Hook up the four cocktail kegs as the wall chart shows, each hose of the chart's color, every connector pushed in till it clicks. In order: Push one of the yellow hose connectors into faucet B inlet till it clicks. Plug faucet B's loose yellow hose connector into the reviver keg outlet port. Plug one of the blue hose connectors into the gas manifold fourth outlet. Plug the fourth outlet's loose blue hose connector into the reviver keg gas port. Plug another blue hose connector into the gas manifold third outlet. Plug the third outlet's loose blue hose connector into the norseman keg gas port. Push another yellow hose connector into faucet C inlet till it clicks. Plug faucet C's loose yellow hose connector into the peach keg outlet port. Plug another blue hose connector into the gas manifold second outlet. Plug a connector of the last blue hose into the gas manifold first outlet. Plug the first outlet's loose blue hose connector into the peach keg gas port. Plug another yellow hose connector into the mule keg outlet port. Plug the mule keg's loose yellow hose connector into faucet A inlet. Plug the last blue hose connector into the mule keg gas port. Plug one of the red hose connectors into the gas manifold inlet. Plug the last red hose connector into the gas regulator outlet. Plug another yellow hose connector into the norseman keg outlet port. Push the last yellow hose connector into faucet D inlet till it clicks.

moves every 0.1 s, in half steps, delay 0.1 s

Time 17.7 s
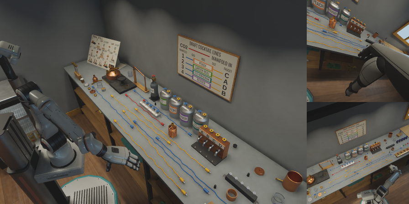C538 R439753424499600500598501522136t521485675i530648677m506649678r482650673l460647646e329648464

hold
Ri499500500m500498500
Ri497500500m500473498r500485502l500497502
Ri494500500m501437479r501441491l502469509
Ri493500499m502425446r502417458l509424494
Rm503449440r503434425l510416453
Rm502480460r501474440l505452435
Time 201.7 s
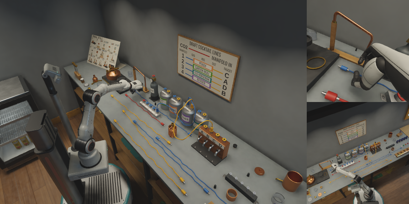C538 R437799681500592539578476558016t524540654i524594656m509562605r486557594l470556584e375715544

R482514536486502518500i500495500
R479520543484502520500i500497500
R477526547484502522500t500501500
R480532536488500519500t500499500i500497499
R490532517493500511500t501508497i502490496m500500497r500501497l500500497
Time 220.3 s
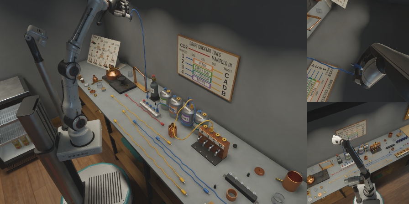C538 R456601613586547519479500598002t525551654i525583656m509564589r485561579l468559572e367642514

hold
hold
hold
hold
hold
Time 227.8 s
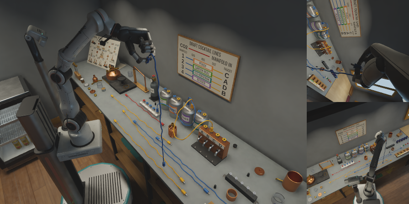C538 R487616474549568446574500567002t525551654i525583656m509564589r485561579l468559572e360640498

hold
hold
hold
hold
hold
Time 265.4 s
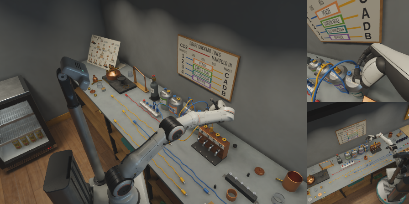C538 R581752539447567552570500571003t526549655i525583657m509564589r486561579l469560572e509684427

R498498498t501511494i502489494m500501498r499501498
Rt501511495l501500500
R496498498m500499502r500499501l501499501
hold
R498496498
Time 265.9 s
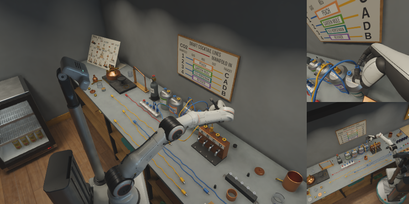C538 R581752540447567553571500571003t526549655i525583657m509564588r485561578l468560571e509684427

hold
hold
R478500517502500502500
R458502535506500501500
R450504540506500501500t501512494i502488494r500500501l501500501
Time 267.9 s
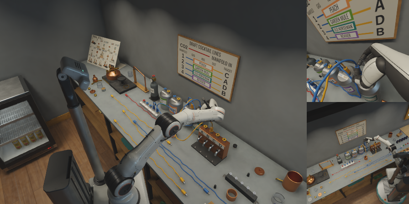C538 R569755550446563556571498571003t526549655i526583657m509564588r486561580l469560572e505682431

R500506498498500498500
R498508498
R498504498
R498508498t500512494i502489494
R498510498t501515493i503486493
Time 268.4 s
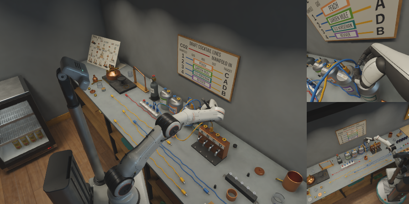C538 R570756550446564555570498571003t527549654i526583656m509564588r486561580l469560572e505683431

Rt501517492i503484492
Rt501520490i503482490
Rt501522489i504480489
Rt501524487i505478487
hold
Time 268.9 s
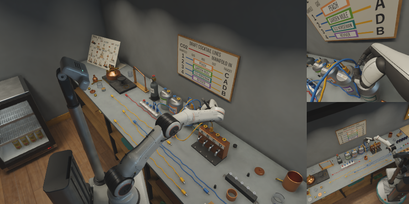C538 R570756550447564555571498571003t528549654i525583656m509564588r486561580l469560572e505683431

R496504496
R496494496
R496490496
R498490498t501523488i504479488
Rt500519491i503483491m500500499r500501498l500500499
Rt500514493i502487493m500501498r500501497l500501498
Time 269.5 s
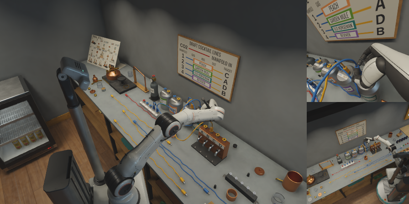C538 R570755550446564555570498571003t527549654i528583657m509564588r486561579l469560572e505682431

Rt500511495i500490495r500501498l500501499
R498496496m500500501l501500500
R498496496502500502500r500500501l501499501
R495496492506500503500
R495496491506500503500
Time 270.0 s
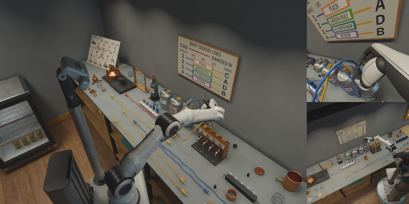C538 R569755550446563556570498571004t525549655i525583657m509565588r486562578l468560571e505682431

R497498492504500502500
R500500496
R500506498
R500504498
R498504496
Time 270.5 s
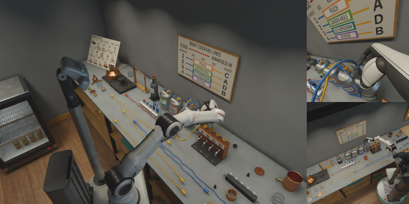C538 R569756549445561557570497571004t525549655i525583657m509565588r486562578l468560571e505683430

R498504496
Rt501512494i502489494r499500501l501500501
Ri503488494
Rt502511495i502489495
R498498498
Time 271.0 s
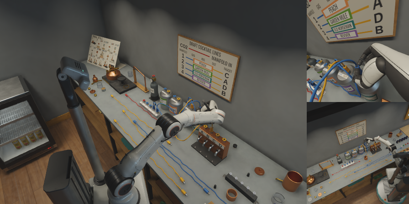C538 R569757549445561557570497571003t525549654i526583657m509565588r485562580l469560572e506683430

hold
R498500498t502514493i503486493
R498508496t502517492i503484492
R498516496t502519490i503482490
R498516498t502521489i503480488
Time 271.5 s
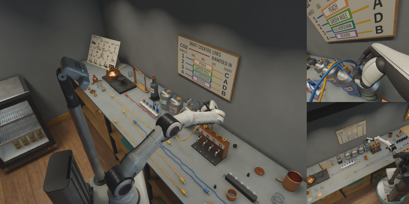C538 R569757549445561557571497571003t526549654i526583657m509565588r485562580l469560572e506683431

R496514498t503524487i505477486
hold
R496502498i498478487
hold
hold
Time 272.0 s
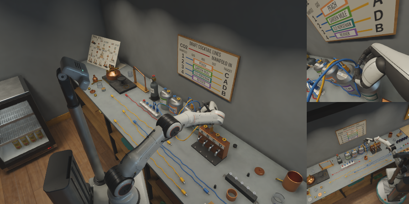C538 R569759550445561557570497571003t525550654i526584657m509565588r485562580l469560572e506684431

hold
R498502496
hold
hold
hold
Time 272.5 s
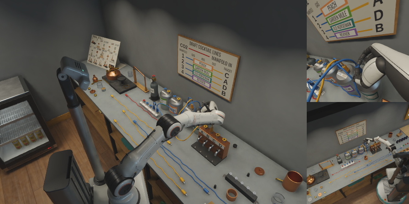C538 R569759550445561557570497571002t525551654i527584657m509565588r485562580l469560572e506684431

hold
R497500494t503514494i502484492
R499498494t500502499i500497499
R497498494502500498500t500499500i500501500l500500501
Rt500498500l500500501
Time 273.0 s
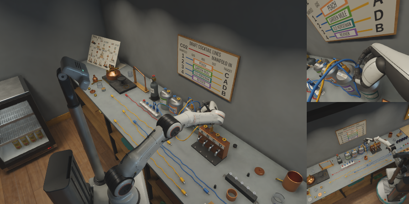C538 R569759550445561557570497571003t525550654i527585658m509565588r485562580l469560572e506684431

R498498498502502498500t500497500i500501500l501500500
R498498500t500497500i500501499l501500499
R496498502t500496500i499503499m500499505r500498503l501498503
R496498504i499503499m500499508r500499505l500499504
Ri498502499m500499508r500497508l502496505
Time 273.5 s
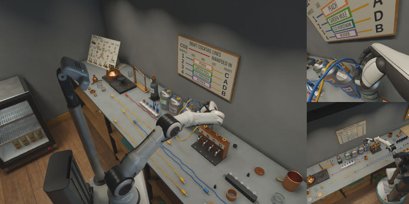C538 R569759551446561558571495570009t525546654i526589657m509564592r485560582l469558574e506684431

Ri499500500m500500508r500499504l502497505
Rt499499501i499499500m500499507r500500503l501498505
Rm500499507r500500503l501499504
Rt500503500i500497499r500498506l500500505
Rt500505500i500494500
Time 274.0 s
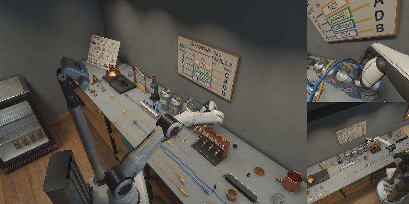C538 R569759551446561558571495570010t524544655i525590657m509562604r485559590l470554582e506684431

hold
Rt500503500i501495500
Rt500503498i501494497l501501499
Rt502516492i503483490m500500496r500501497l501501497
Rt504527484i506474482r500500496l501501496
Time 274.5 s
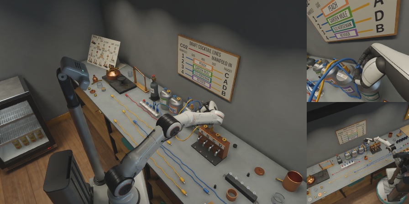C538 R569759551446561558571495570003t524549654i525584657m509562605r486557593l469556584e506684431

Rt504529483i506472481m500500495r500500496l501501496
Rt504530483i506470481m500500495r500500496l501501496
Rr500501496l501501497
Rm500500496r500501496l501501497
Rm500500496r500501496l500501497
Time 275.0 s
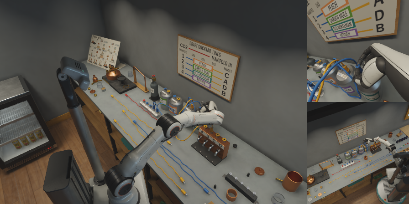C538 R569759551446561558571495570001t525550654i526583656m509562597r486558586l470557578e506684431

hold
Rt505530483m500500496r500501496l500501497
R498496498
R498504496i506471480m500501497r500501497l500501497
R497514494
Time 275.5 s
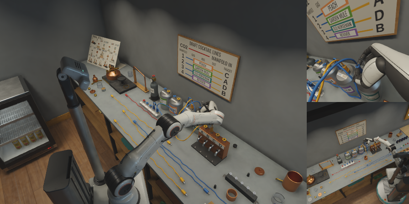C538 R569759551446561558571495570001t525550654i526583656m509562591r486559581l469559573e506684431

R497526492m500502498r499502499
R495536491
R495544489t504531483i507469480r499502499
R492548487
R492542485
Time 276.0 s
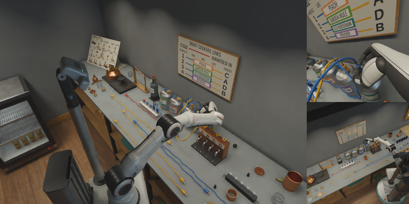C538 R569761551447560559571493570002t526551653i526584656m509564589r485561579l469560572e507685432

R490542485496500502500
R490542487
R491540491
R491522495
R492504497
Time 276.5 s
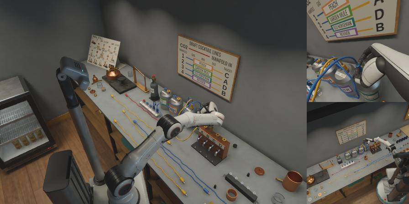C538 R570761551447562558570493571002t526552653i526585656m509564589r485562579l469560572e507686432

R490502497
hold
R492504497
hold
Rt505528483i507469480
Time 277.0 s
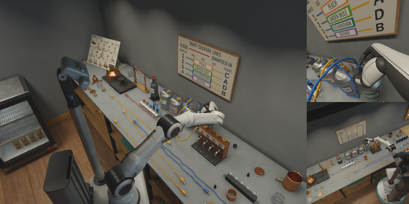C538 R570761551446562558570495571002t524552654i525584657m509564589r485561579l469560572e506685432

R494504497t502514493i503484492
R495500494t501500500i500499500
R497500494t500499500i500501500
Rt501498500i500501500
R499500492t500497500i500499498
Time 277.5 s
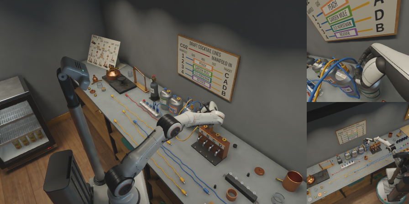C538 R570760551446561558570495571004t524551654i525588658m509564589r485561579l469560572e506685432

R503500488t500496500i500500498
R510496481t500491501i500505498m500498507r500499503l500499502
R519492474t500491501i500505498m500499508r501496511l501497508
R538488466m500500508r501498507l500498505
R560486461i500501500m500500508r501496506l501498508
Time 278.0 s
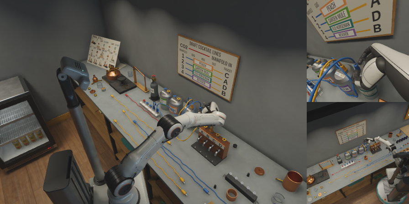C538 R573759547446561558571495571017t525541654i524595656m509563596r486558587l469557577e509686429

R553490470m500499507r500498504l501499506
R523494485i500499500m500499506l501498504
Rr500500502l501500502
R496498498r500501502
hold
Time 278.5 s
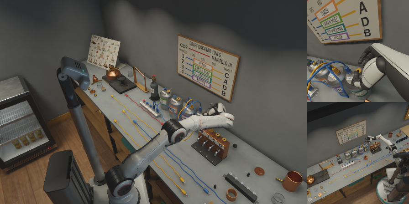C538 R582758543446561558571495571018t524539655i524595656m509562605r486556592l470555584e512690428

Rr499501502
R502494496
R515484488496504502500
R524474479495510507500
R515464474491518511500
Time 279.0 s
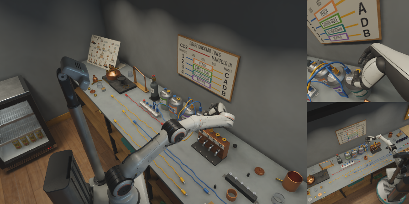C538 R584756541446561558572498569018t524539655i524595656m509562605r486557594l470556584e512689427

R499462476487524513500
R486460479483526514500
R476464481482528516500
R469462479482530518500
R468466479482528518500
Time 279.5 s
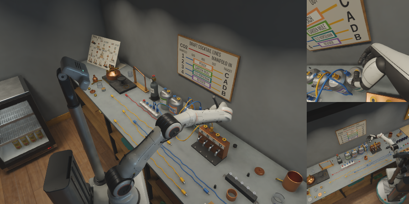C538 R583747536452561563586517549018t524539655i524595656m509562605r486557594l470556584e501672423

R466466482482528518500
R462470484482526516500
R460470484482526516500
R458470485482528518500
R458472485482528518500
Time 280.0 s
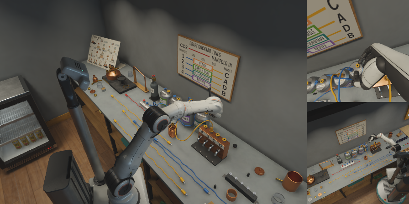C538 R574739531459564566591537520018t524539655i524595656m509562605r486557594l470556584e488659419

R456474485482526520500
R454476485480526520500
R452478485480528518500
R450480485482528518500
R448482484482528520500
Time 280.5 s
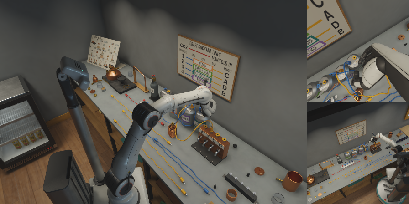C538 R563733528466567566584554488018t524539655i524595656m509562605r486557594l470556584e478653417

R448486484482526522500
R446488486482526520500
R444492486484528520500
R442492486484528522500
R440498485482528522500
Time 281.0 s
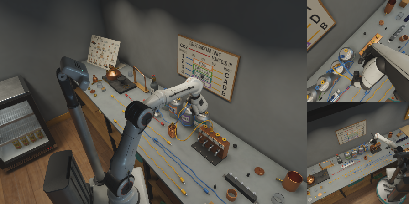C538 R549730524472571565565564459018t524539655i524595656m509562605r486557594l470556584e472650417

R440502487484526520500
R438508487484528522500
R438512487484528522500
R440516489484526522500
R438520489484526522500
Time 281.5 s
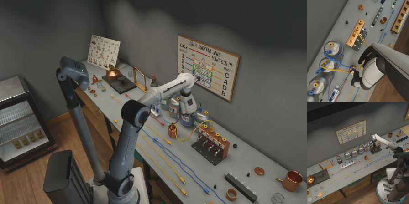C538 R534732520476575561538566435018t524539655i524595656m509562605r486557594l470556584e469650419

R441526491482528522500
R441530493482528520500
R443536492484528520500
R445540494484528520500
R447544494484528522500
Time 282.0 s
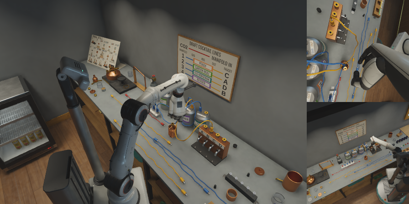C538 R519741518478580556507559420018t524539655i524595656m509562605r486557594l470556584e469652423

R449546496482528522500
R453546497482528520500
R456548499482528520500
R458548499484526518500
R458548499484528520500
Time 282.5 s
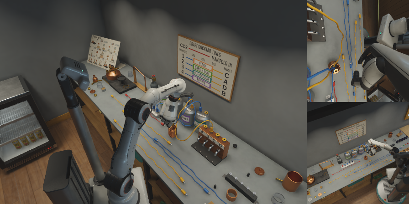C538 R507754517478585549474543414018t524539655i524595656m509562605r486557594l470556584e472657431

R460546499484528520500
R462546498484528520500
R460546499484528518500
R459542497484528518500
R459538495484528520500
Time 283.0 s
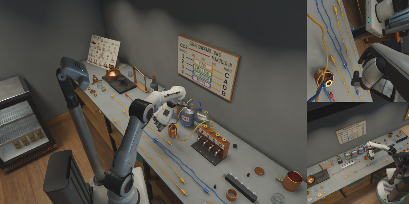C538 R496767517476588541445522419018t524539655i524595656m509562605r486557594l470556584e475663438

R461534494486526518500
R465526494488522515500
R467520492490520515500
R473512491493516511500
R479506492495512509500
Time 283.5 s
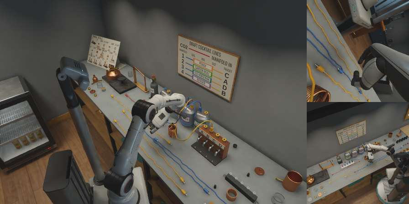C538 R486775515472589535426503432018t524539655i524595656m509562605r486557594l470556584e477667440

hold
R496498498
hold
hold
hold
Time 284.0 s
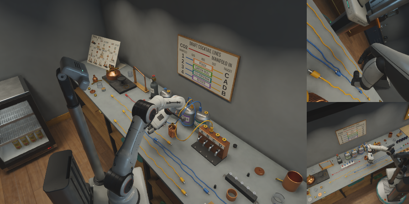C538 R484776515470589534424500435018t524539655i524595656m509562605r486557594l470556584e477667440

hold
R502500496
hold
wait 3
B499503500
B496508500
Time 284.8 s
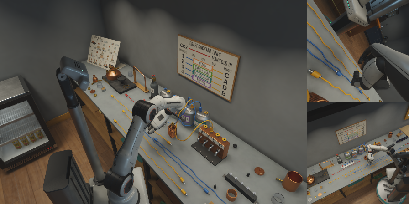C538 R484776515470589534424500435018t524539655i524595656m509562605r486557594l470556584e477667441

R498498500 B494514500
B491520500
B489525500
B487529499
B485534499
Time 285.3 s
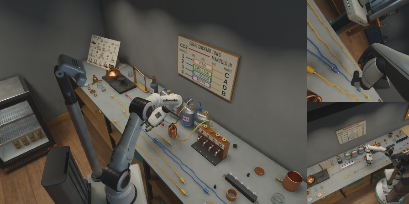C538 R477776524470589534424500435018t524539655i524595656m509562605r486557594l470556584e470667450

B482540500
B481543500
B479547499
B478551499
B476555500
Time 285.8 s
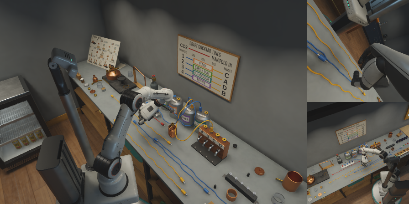C538 R462776543470589535424500435018t524539655i524595656m509562605r486557594l470556584e454667472

B475557500
R500498496 B473560499
B472562499
B471564500
B471567500
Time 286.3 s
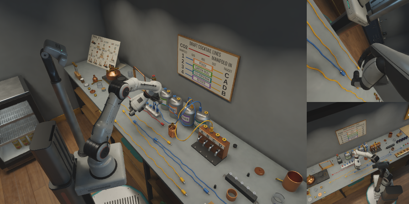C538 R441776572471589535424500435018t524539655i524595656m509562605r486557594l470556584e432667500

B471567499
B470566499
B469567499
B470567499
B472566499
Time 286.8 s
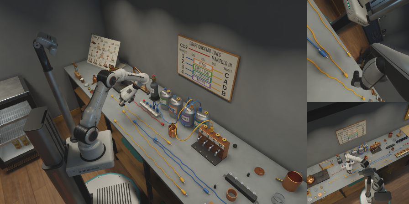C538 R417776604471589535423500436018t524539655i524595656m509562605r486557594l470556584e408667533

B472564500
B472562500
B473560499
B474559499
B476555500
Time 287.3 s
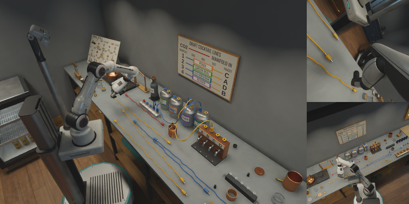C538 R395776634471589535423500436018t524539655i524595656m509562605r486557594l470556584e386667562

B477552500
B479548499
B480545499
B482540500
B484535500
